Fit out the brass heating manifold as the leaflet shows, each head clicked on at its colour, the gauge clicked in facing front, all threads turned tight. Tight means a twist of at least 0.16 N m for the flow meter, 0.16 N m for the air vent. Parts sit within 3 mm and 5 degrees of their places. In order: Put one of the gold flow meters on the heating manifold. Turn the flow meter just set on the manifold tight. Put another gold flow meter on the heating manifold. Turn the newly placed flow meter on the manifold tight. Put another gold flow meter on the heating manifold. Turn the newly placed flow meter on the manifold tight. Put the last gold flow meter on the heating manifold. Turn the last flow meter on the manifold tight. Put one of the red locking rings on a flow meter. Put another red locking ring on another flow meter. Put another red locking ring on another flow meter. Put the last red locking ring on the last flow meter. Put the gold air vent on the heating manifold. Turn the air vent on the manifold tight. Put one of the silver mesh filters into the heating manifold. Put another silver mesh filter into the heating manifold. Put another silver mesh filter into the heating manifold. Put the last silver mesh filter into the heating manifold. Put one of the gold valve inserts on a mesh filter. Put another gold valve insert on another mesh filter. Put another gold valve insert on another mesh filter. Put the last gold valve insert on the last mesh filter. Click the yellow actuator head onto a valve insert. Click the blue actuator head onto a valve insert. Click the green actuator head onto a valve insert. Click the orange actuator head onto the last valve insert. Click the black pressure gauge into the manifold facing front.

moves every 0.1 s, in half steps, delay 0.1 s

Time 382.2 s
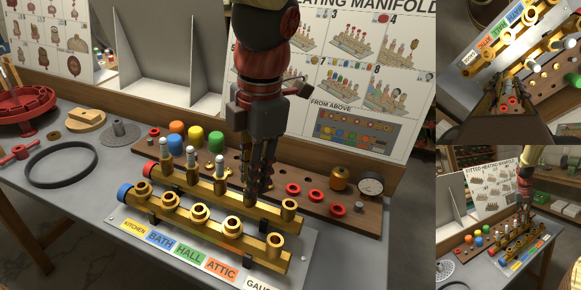C538 R512593342500600500459500591025e463440298

R497498496500596500500
R497498496500620500500
R496498498500622500500
R496498498500622500500
R496498498500622500500
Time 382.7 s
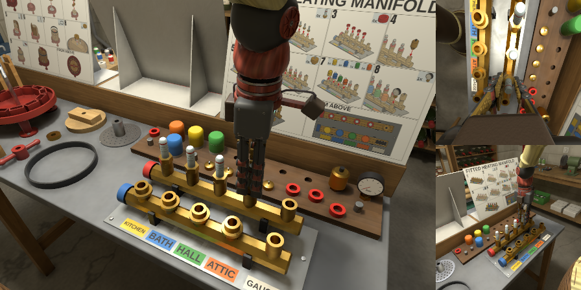C538 R512593342500600500552500586025e463440298

R496498498500622500500
R496498498502622501500
R496498498502622501500
R496498498500622500500
R496498498500622500500
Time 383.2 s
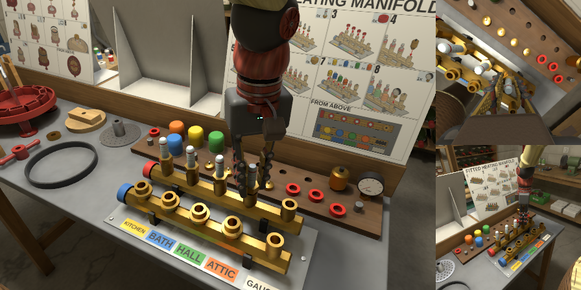C538 R512593342500600500600500495025e463440298

R496498498500622500500
R497498496500620500500
R497498496502620501500
R497498496500622500500
R497498496500622500500
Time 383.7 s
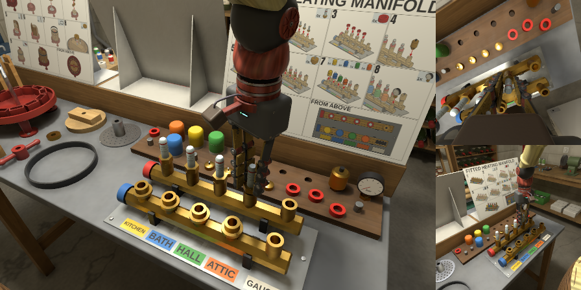C538 R512593342500600500543500410025e463440298

R497498496500622500500
R497498496500622500500
R497498496500622500500
R497498496500622500500
R497498496500622500500
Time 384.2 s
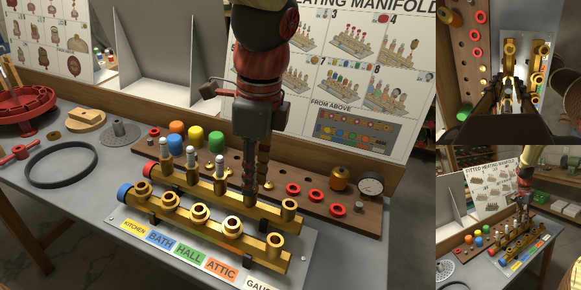C538 R512593342500600500441500419025e463440298

R497498496500622500500
R497498496500622500500
R497498496500614500511
R497498496500582500500
R497496496500544500500
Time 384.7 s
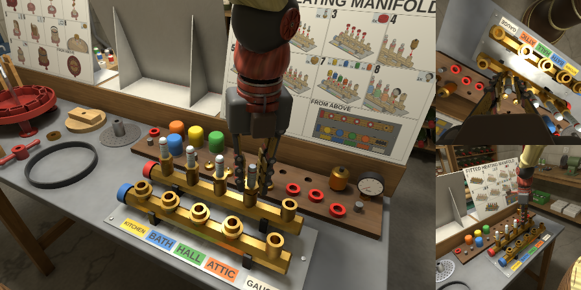C538 R512593342500600500400500503025e463440298

R497496496500516500500
hold
R498496499
R497496501501492498500
R497498501501452498500
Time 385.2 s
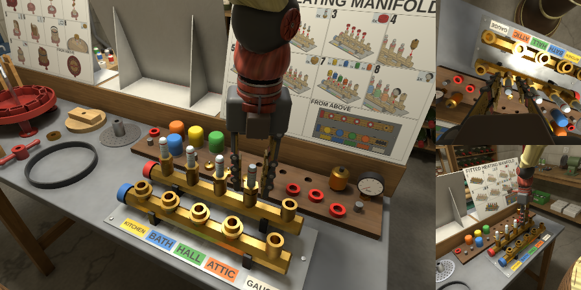C538 R512593342500600500400500509036e463440298

R498496499500406500500
R499496497500382500500
R499496497500376500500
R496496498500376500500
R496496498500376500500
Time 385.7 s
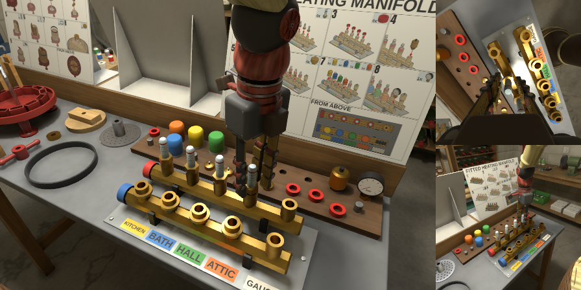C538 R512593342500600500436500423036e463440298

R498496499500378500500
R499498497500378500500
R498496499500376500500
R496496498501376498500
R496496498501376498500
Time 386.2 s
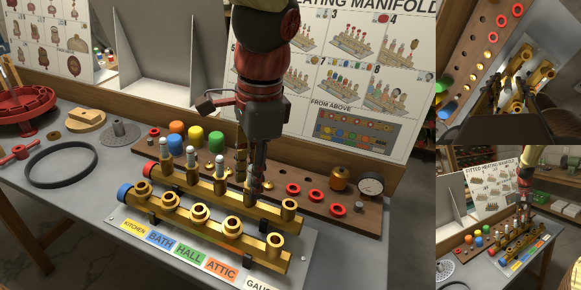C538 R512593342500600500538500408036e463440298

R497498496500378500500
R499496497500378500500
R500496500500378500500
R498496499500376500500
R496498498500376500500
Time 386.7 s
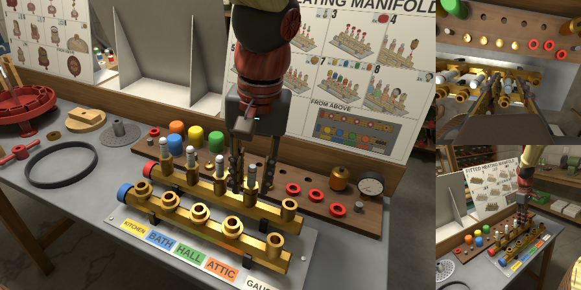C538 R512593342500600500600501491036e463441298

R496496498501376498500
R498496499501378498500
R498496499501378498500
R498498499500376500500
R498496499500376500500
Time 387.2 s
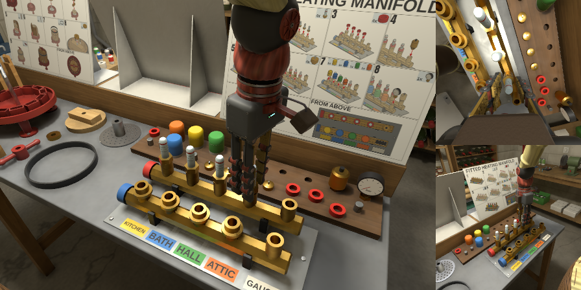C538 R512593342500600500554500584036e463441298

R498496499500376500482
R496496498501378498500
R496496498501386498500
R496496498500426500500
R498496499500470500500
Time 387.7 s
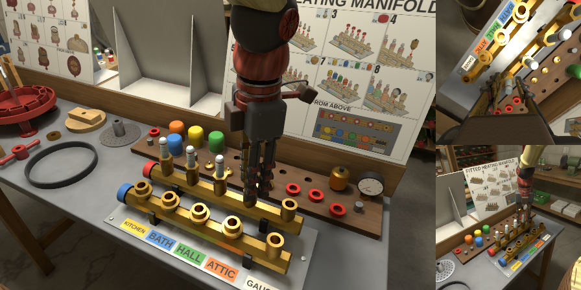C538 R512593342500600500465500594036e463440298

R498498499500494500500
hold
hold
hold
R497496496500548500500
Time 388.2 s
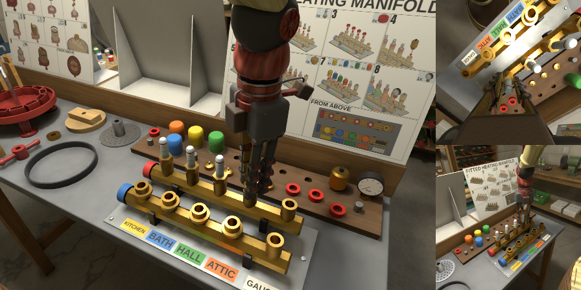C538 R512593342500600500459500591025e463441298

R497496496500596500500
R497496496500620500500
R497496496500622500500
R497496496500622500500
R497496496500622500500
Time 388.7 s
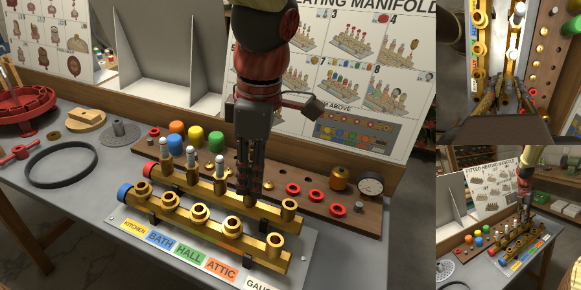C538 R512593342500600500552500586025e463440298

R497496496500622500500
R497496496500622500500
R497496496500622500500
R497496496500622500500
R497496496500620500500
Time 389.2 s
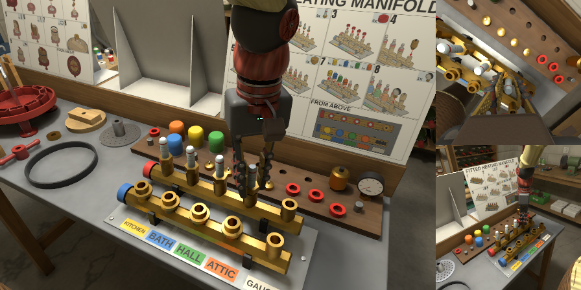C538 R512593342500600500600500495025e463441298

R497496496500620500500
R497496496500622500500
R497496496500622500500
R497496496500622500500
R497496496500622500500
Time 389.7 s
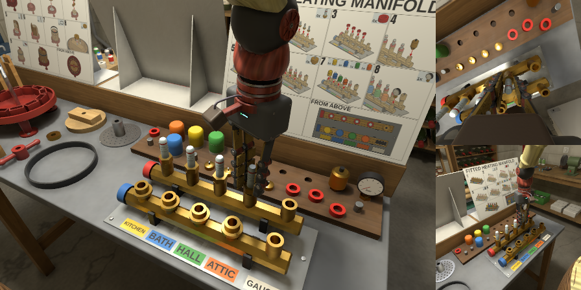C538 R512593342500600500543500410025e463441298

R497496496500622500500
R497496496500622500500
R497496496500622500500
R497496496500622500500
R496496498500622500500
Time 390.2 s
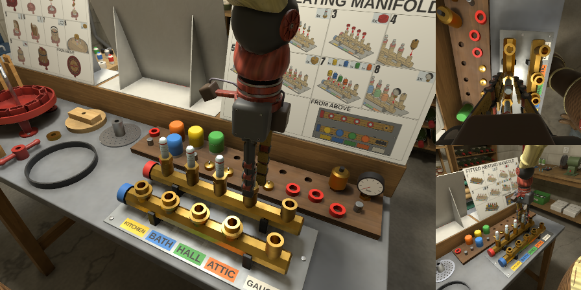C538 R512593342500600500450500413025e463441298

R496496498500622500500
R496496498500620500500
R496496498500614500511
R496496498500582500500
R496496498500544500500
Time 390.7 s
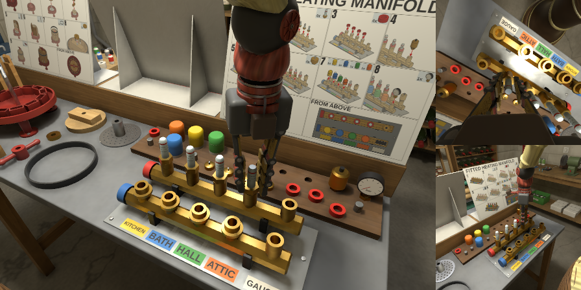C538 R512593342500600500400500503025e463441298

R496496498500516500500
hold
hold
R499496497500492500500
R499496497500454500500
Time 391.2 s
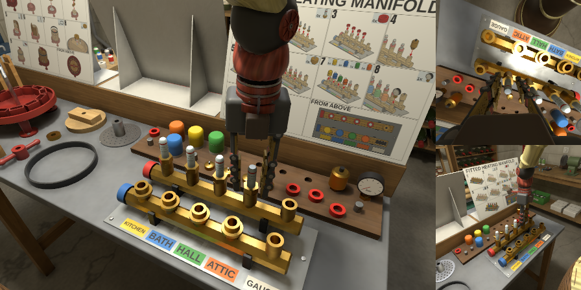C538 R512593342500600500400500509036e463441298

R498496499501410498500
R498496499501386498500
R496498498500382500500
R498498499500382500500
R498496499500382500500
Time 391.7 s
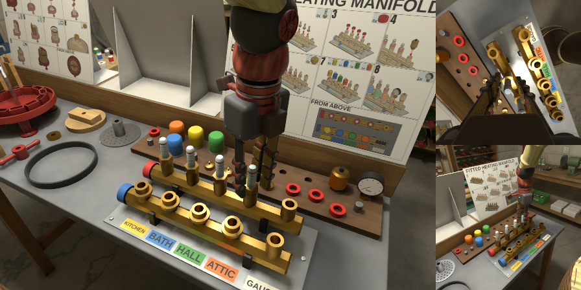C538 R512594342500600500433500426036e463441298

R499496497500382500500
R497496496500382500500
R496496498500382500500
R498496499500382500500
R498496499500382500500
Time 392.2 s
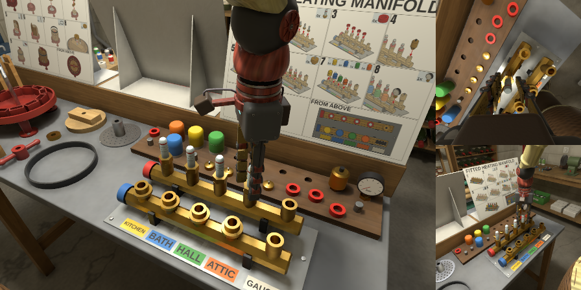C538 R512593342500600500520500402036e463441298

R499498497500382500500
R499496497501382498500
R496496498501382498500
R496496498500382500500
R496498498500382500500
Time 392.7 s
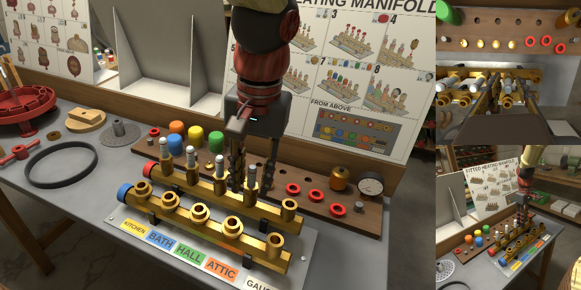C538 R512593342500600500595500469036e463441298

R498496499500382500500
R498496499501382498482
R498496499501382498500
R496498498500390500500
R498496499500428500500
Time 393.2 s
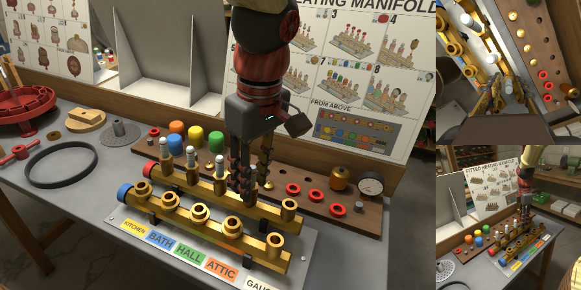C538 R512593342500600500569500573036e463441298

R498496499500470500500
hold
hold
hold
R497496496500500500492
